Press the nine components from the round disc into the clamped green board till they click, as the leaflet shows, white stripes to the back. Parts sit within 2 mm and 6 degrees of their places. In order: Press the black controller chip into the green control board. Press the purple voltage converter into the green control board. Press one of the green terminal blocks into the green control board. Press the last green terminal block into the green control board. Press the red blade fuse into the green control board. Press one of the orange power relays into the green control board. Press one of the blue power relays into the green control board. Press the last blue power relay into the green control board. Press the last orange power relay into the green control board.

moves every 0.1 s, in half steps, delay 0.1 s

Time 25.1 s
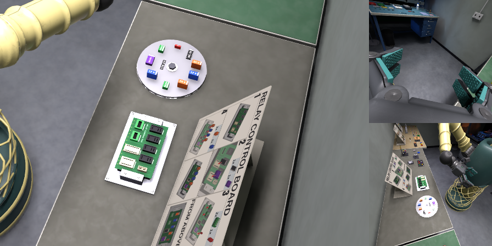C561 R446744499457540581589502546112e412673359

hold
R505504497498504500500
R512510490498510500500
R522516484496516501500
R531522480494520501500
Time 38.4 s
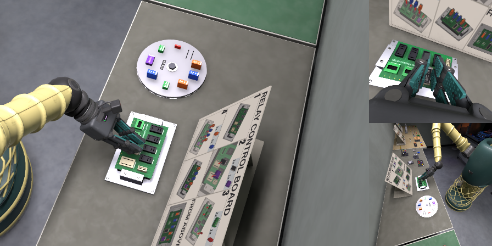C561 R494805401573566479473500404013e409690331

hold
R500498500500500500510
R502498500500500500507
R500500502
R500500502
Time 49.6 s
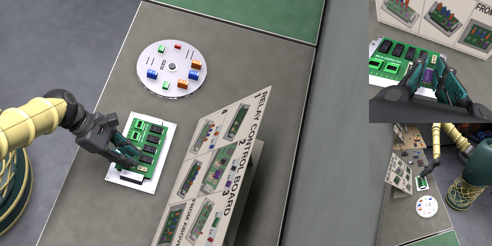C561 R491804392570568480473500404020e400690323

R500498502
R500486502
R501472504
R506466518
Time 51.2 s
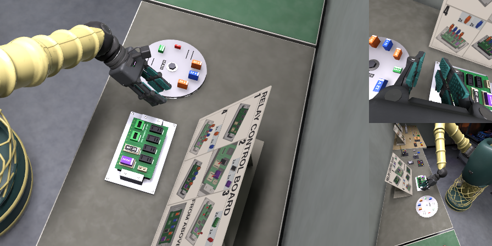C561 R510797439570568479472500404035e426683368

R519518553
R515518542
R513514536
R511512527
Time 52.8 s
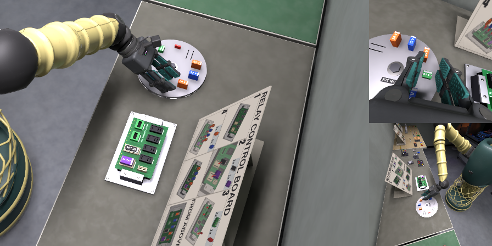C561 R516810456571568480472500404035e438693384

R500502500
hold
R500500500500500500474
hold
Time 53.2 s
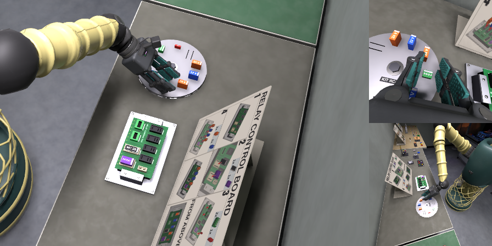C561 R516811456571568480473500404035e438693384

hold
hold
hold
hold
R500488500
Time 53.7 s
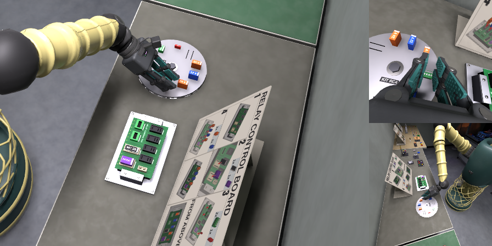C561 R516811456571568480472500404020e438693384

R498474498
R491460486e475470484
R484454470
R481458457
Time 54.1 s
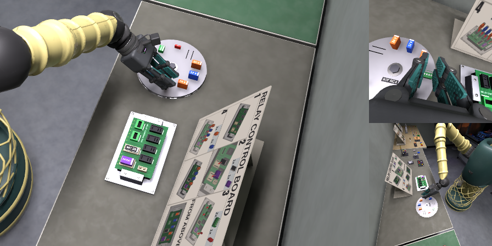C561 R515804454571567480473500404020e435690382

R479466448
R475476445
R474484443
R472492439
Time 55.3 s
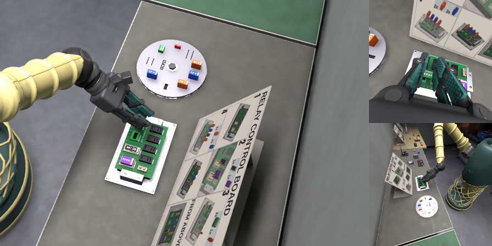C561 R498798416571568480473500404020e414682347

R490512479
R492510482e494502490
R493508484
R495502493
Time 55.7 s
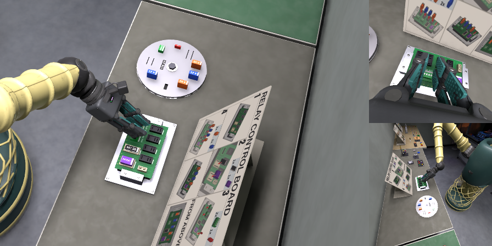C561 R496801412571568480473499404020e412684343

hold
hold
hold
R500500500
hold
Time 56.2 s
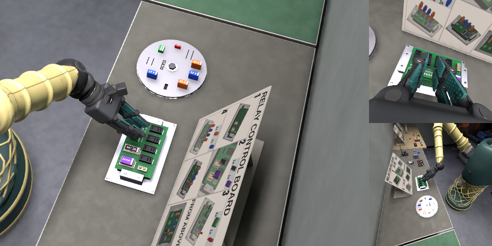C561 R496801411571568480473499404020e412684342

R500502500
R500502500502500500500
R500504500
R500504500
R500506502
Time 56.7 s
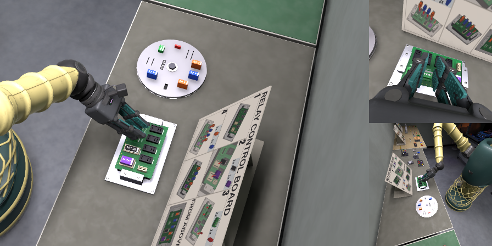C561 R496802411570568480473500404020e412685341

R500506502
hold
R500500500
hold
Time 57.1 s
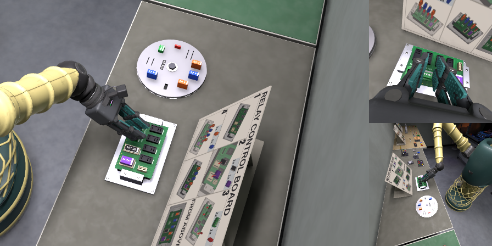C561 R496803411570568480473500404020e413685342

hold
R500510500
R500518500
R500516500
hold
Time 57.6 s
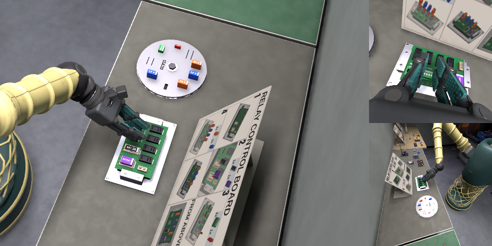C561 R496804411571568480473500404020e414686342

R500506500
R500496500
hold
R500494500
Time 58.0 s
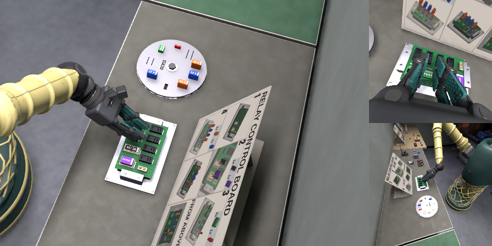C561 R496804411571568480473500404020e413686341

hold
hold
R500496500500500500510
R500498500500500500505
hold
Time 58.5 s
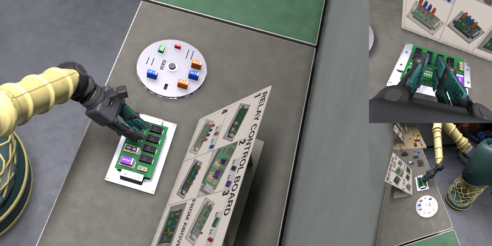C561 R496803411570568480473500404023e413686341

R500500502
R500486502
R499470504
R502466519
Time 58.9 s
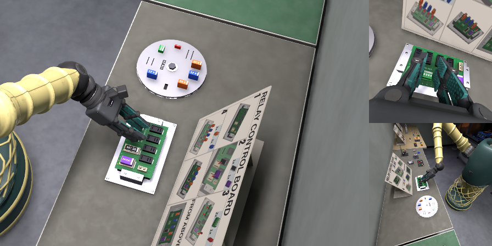C561 R496802411570568480473500404025e412685341

R506468536
R512474556
R516480569
R517488583
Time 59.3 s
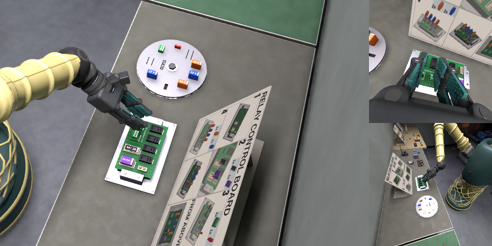C561 R497795418570568480473500404025e412681347

R518498594498500498510
R521504603e546498598
R522508607e546502600
R523506609500500498500
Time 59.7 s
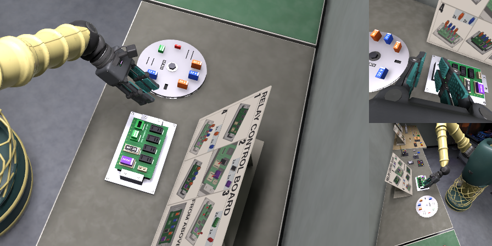C561 R502795438571568480473500404036e421679366

R521508609
R521508609
R522510605500500498500
R520512594
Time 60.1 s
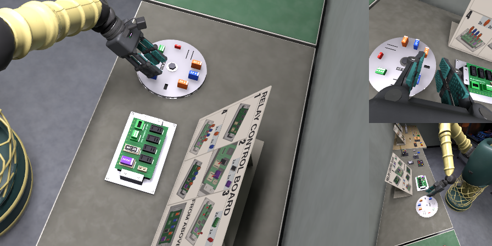C561 R507796462571567479472500404035e430682387

R515514581
R513516564500500498500
R510516549
R508516539
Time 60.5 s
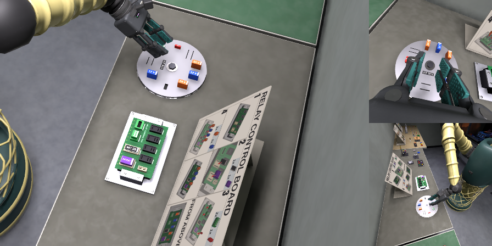C561 R510799480571567478471500404035e436688403

R505516532
R505512524
R504506519
R502502511
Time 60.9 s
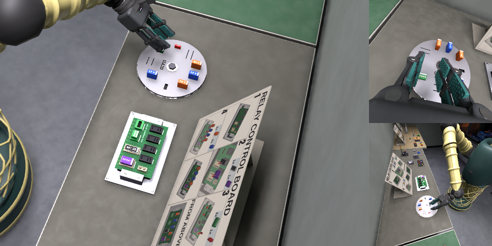C561 R512803487572567479471500404035e438691410

hold
hold
R500514498
R500526500500498500500
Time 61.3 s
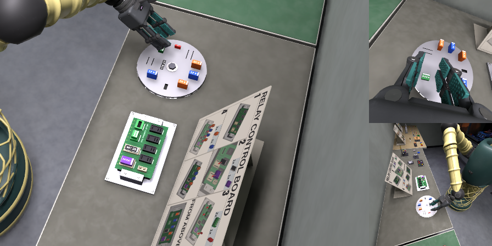C561 R512803489572566479472500404035e439692411

R500530500
R500524500500498500500
R500516500
R500510502
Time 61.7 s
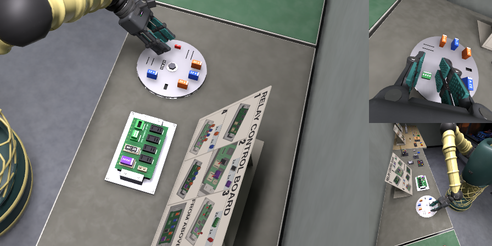C561 R513809488572566480473500404035e441695412

R500506502
hold
hold
R500500500500500500473
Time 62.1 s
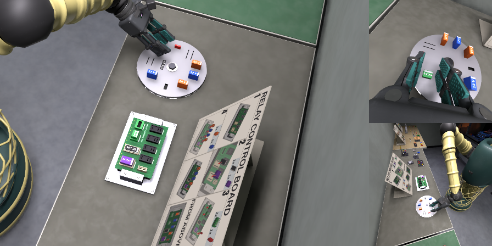C561 R513810489572566480473500404035e441696412

hold
hold
hold
hold
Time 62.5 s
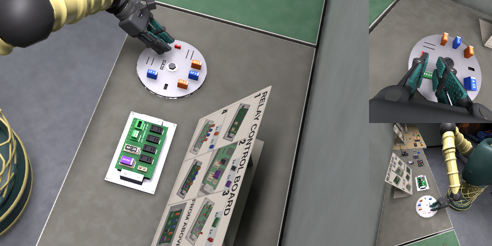C561 R513810489572567480473500404020e441696412

hold
R498488500e491488502
R498474498
R495460485
R493456466
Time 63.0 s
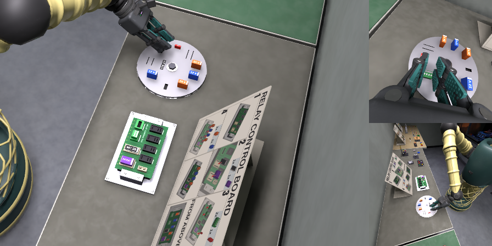C561 R512807488572566480473500404020e440694412

R491460447
R487466438
R485476427
R485484419
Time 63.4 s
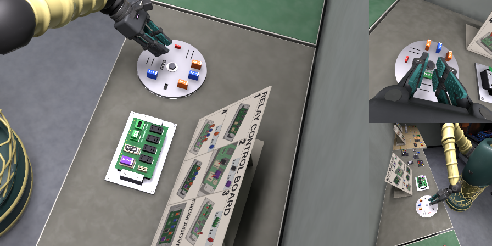C561 R510799476572566480473500404020e435687401

R482492412
R482494406
R480494404
R480494402
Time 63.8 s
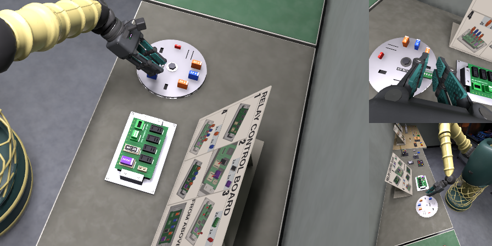C561 R506797456572566480473500404020e430683384

R480496404e465484427
R481498410e464488431
R483500420498502500500
R487508430
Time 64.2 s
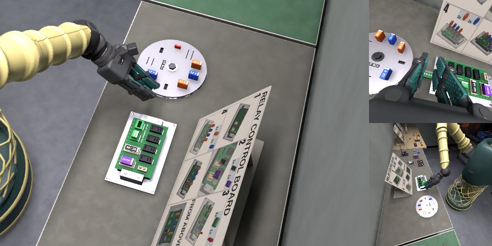C561 R501796436572566480473500404020e422680367

R490512443
R491514455
R493514468
R495514476
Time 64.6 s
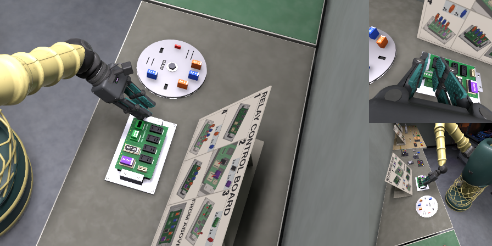C561 R499799424572566479473500404020e418681356

R496510481
R495506485
R496502491
hold
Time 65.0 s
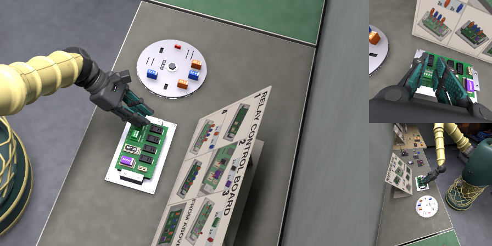C561 R498801420572566479472500404020e417683352

hold
hold
R500502500
R502504500
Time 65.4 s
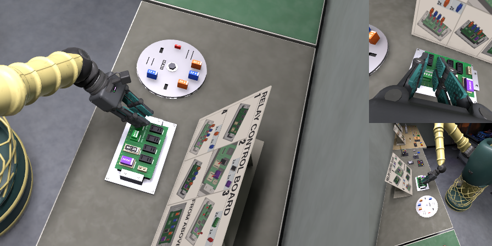C561 R498801420572566479472500404020e417683351

R502504500
R500504500
R498504500
R500506500502500500500
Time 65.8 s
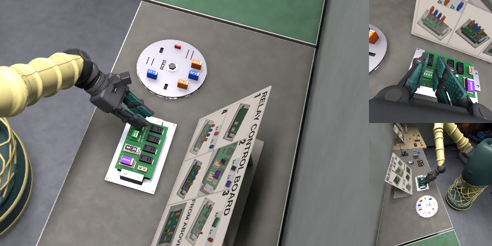C561 R498802420572566479472500404020e418683352

hold
hold
R502502500500500502500
R502498500
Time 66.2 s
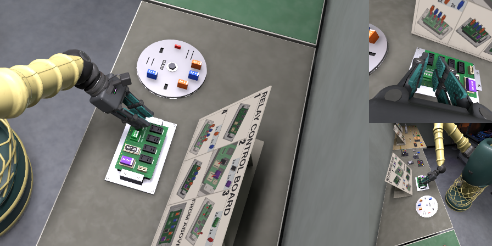C561 R498803420571567480472500404020e418684351

R502496502
hold
R500500502
R496500501
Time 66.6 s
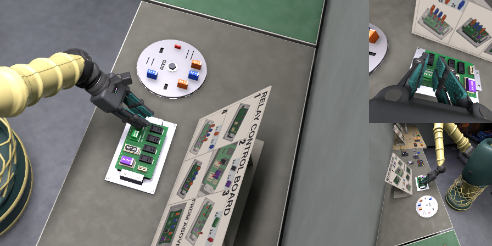C561 R498802420571567480472500404020e418683351

R496500499
hold
R498500498
hold
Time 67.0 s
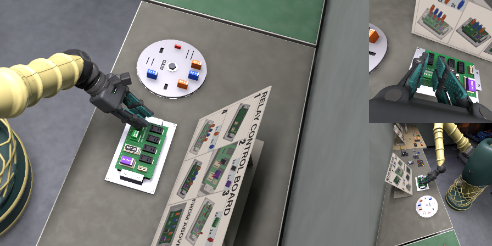C561 R498802420571567480473500404020e418684351

R500500498
R502500498
R504500499
R502500500
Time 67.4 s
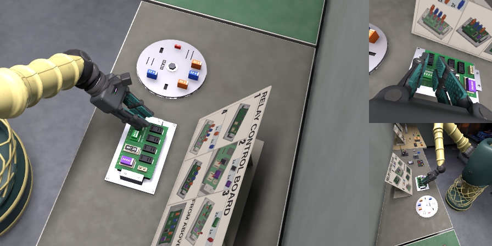C561 R498803420571567480473500404020e418684351

R500502500
R500506500
hold
R500502500
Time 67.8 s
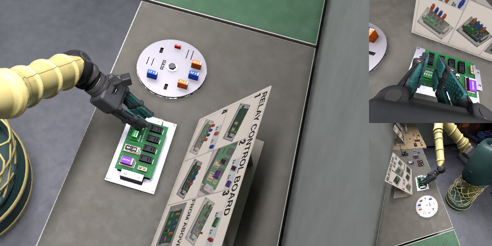C561 R498803420571567480472500404020e418684351

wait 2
R500508500
R500516500
R500518500
hold
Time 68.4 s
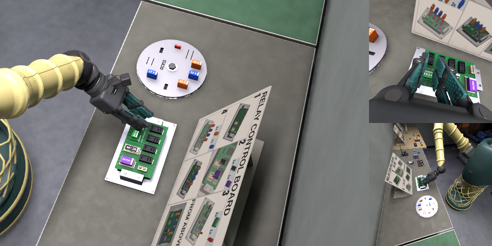C561 R498803420572566479472500404020e419684351

R500508498
R500500498
R500498498
hold
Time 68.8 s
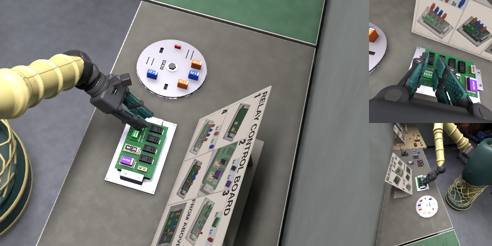C561 R498804420571567480472500404020e419684351

hold
R500498500500500500510
R500500500500500500505
hold
R500498500
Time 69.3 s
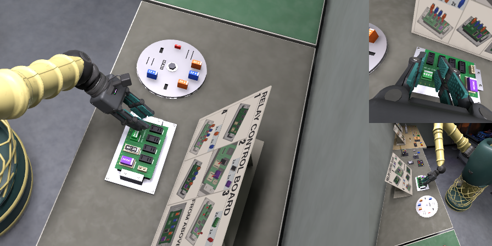C561 R498803420572567480472501404030e419684351

R500484500
R500470502
R504464517
R511468535
